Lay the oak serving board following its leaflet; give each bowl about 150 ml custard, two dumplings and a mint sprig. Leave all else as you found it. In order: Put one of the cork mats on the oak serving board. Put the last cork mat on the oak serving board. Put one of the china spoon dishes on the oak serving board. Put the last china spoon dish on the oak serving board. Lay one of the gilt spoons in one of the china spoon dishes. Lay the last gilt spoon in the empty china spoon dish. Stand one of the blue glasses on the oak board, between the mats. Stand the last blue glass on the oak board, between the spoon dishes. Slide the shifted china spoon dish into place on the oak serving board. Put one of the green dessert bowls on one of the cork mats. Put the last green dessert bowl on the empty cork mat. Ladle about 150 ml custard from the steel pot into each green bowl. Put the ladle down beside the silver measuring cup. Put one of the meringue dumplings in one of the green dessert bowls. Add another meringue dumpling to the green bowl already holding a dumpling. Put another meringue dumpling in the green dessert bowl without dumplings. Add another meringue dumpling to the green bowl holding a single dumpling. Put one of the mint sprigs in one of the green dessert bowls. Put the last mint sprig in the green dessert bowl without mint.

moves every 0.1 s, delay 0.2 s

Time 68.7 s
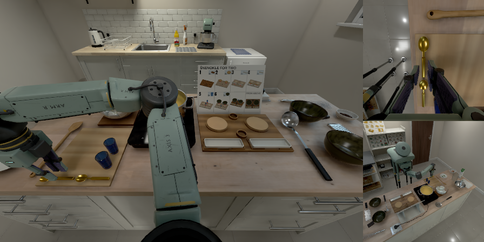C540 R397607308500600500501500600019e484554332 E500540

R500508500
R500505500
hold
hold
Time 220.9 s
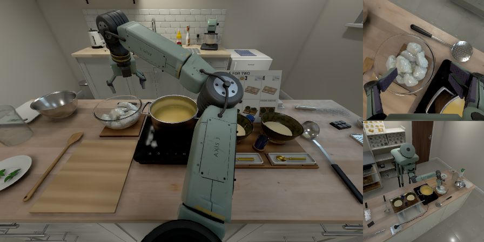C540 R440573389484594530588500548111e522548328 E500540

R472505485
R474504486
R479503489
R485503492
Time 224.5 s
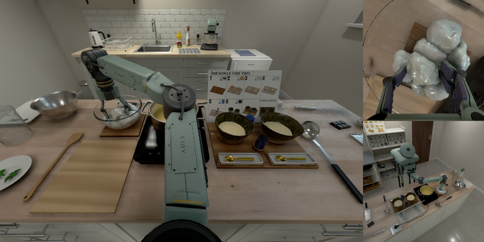C540 R421602381499600500590501544077e497560335 E500540

R500501500500500500500
hold
hold
hold
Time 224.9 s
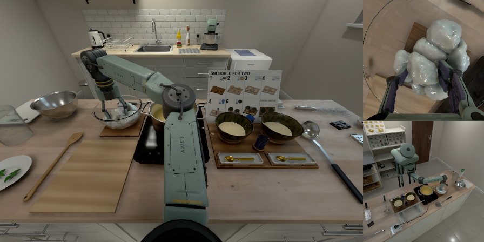C540 R422602381500600500590500543061e497560335 E500540

hold
hold
R500498500
R499493500
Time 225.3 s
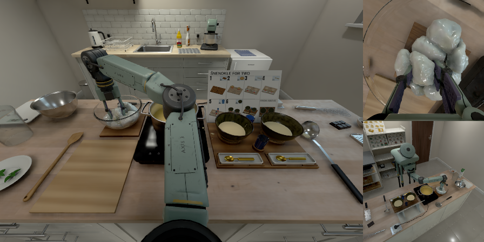C540 R422602382500600500590500543043e497560335 E500540

R499486500
R500482500
R500476500
R500471500
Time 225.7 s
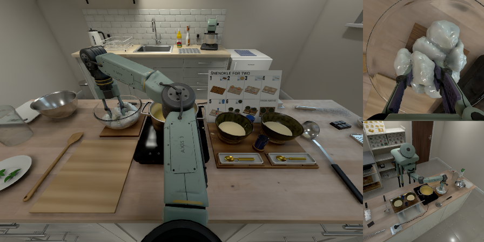C540 R421598382500600500590500543043e496557335 E500540

R499470500
R500472500
R500478500
R501484500
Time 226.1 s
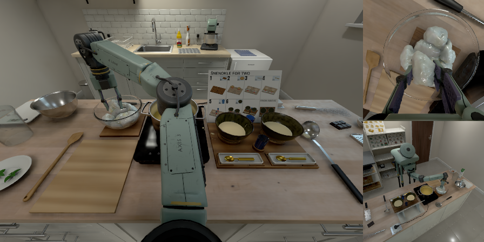C540 R421587382500600500590500544043e492552333 E500540

R500491500
R500494500
hold
R500499500
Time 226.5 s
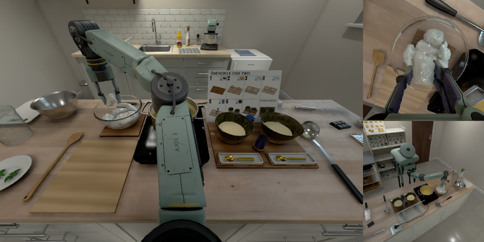C540 R422581382500600500590500543043e490550331 E500540

hold
hold
R506495499
R514490497
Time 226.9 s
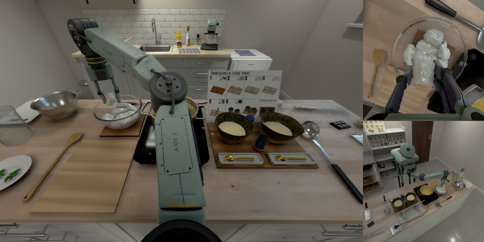C540 R422580381500600500590500544042e490550331 E500540

R527488495
R538489493500501500500
R547490492
R552490490
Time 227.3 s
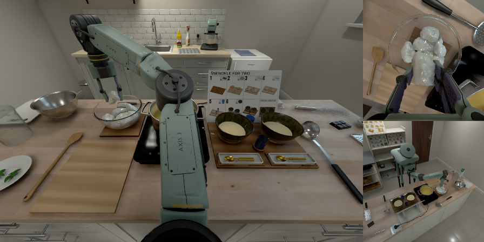C540 R429577380500600500590500543042e501547331 E500540

R555492490499501500500e551500492
R556493490
R556494490499501500500
R556494489499501499500
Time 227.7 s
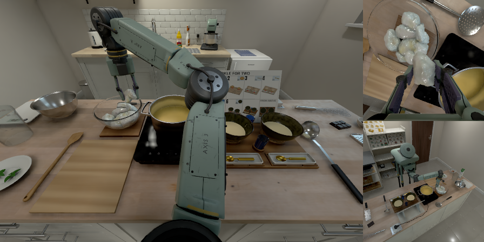C540 R450573376499600501591500542042e522546327 E500540

R555495489499502499500
R556496490
R556497490499501500500
R556498490499501500500
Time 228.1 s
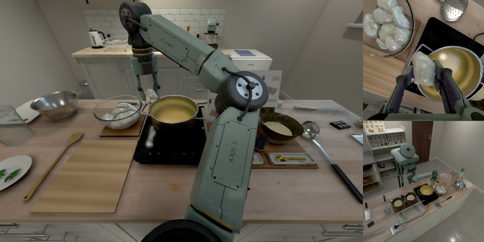C540 R473571371500600501592500540042e540547319 E500540

R555499490e536501472
R556500490499501499500e534496467
R556501489e532498467
R554502489500501500500e530505471
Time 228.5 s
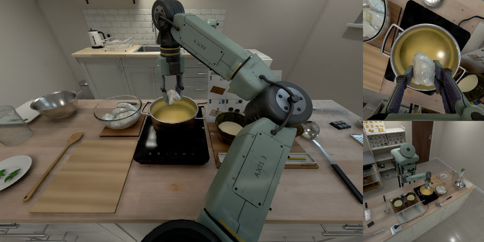C540 R496570367499600500592500539042e556547307 E500540

R555504490500502500500e528503468
R555506490e524497465
R554508490e522501467
R554510490499501500500
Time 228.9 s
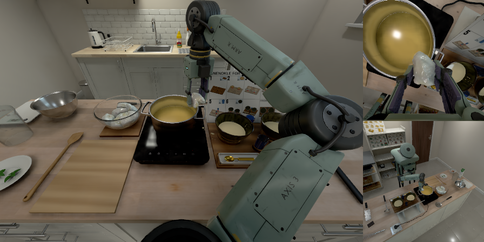C540 R519571363500600501593500537042e568548293 E500540

R550513491e517505471
R546514491500501499500e514500470
R539515492e512502475
R530516494
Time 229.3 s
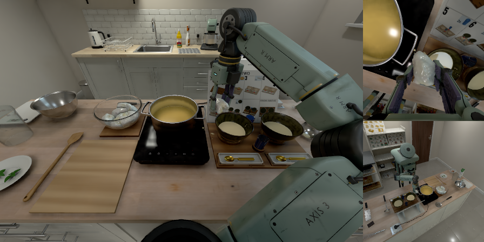C540 R540576359499600500593501536042e575549281 E500540

R520516497
R511513498500501500500
R505509499
R502506499
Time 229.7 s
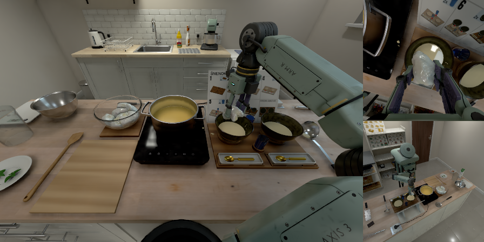C540 R551582356500600500593500536042e579553276 E500540

hold
hold
hold
R498508500
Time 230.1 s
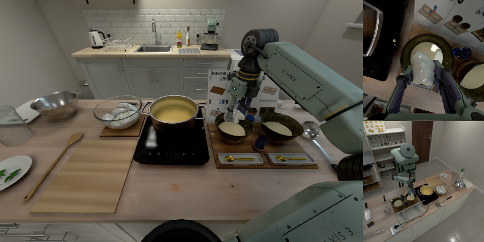C540 R552585356500600500594500535042e579554275 E500540

R496517500
R496524500
R498525500
R500523500
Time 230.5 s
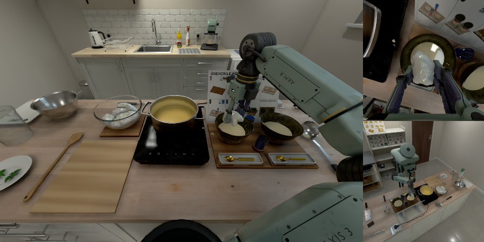C540 R551589356500600500594500535042e580556275 E500540

R500520500
R500515500
R500511500
R500506500
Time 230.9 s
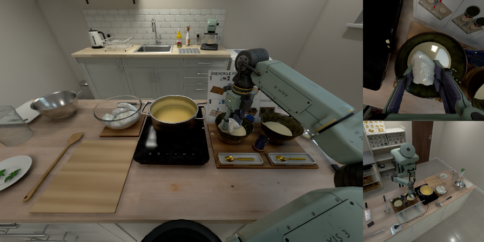C540 R551598356500600500594500535042e582561274 E500540

R500504500
hold
hold
hold
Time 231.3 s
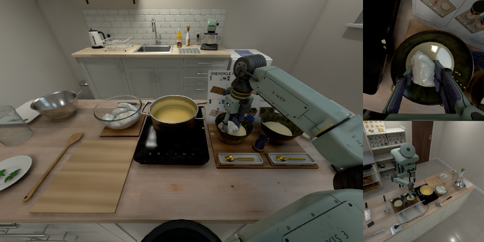C540 R551601356500600500594500535042e582561274 E500540

R500500500500500500519
hold
hold
hold
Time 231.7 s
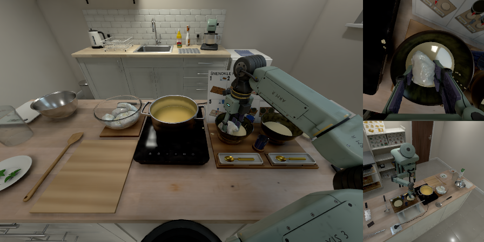C540 R551601356500600500594500535046e582562274 E500540

hold
hold
R500495500
R500486500
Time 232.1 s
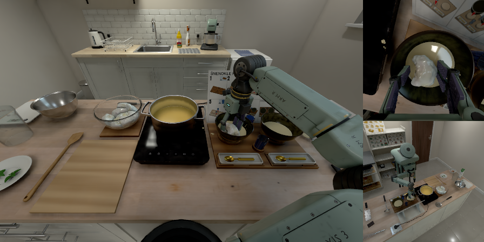C540 R551601356500600500594500535062e582562274 E500540

R500479500
R500477500
R500481500
R500487500
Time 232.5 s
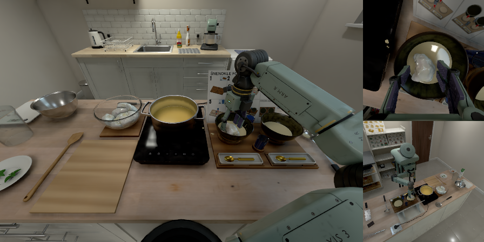C540 R551595356500600500594500535062e581558275 E500540

R499492500
R500495500
R500497500
hold
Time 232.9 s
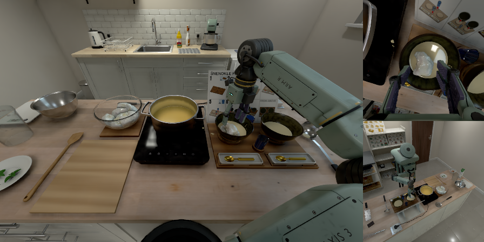C540 R551590356500600500594500535062e580556275 E500540

hold
R496488501500500500540
R490477503501499500540
R475473507502499501540
